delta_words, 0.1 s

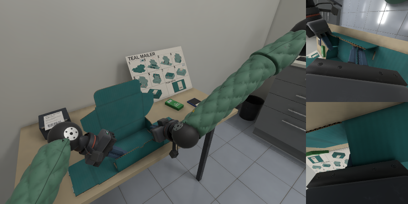R -7 457 504, -50 50 71, -82 0 -57, 3. L -117 458 362, 68 69 23, -59 71 -40, 5. Base. Camera 504, -1 54 84, 100 2 0

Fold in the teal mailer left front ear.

R down 1 away 1 cw 1 close 2 L right 1 tipaway 0 open 3 B500500500
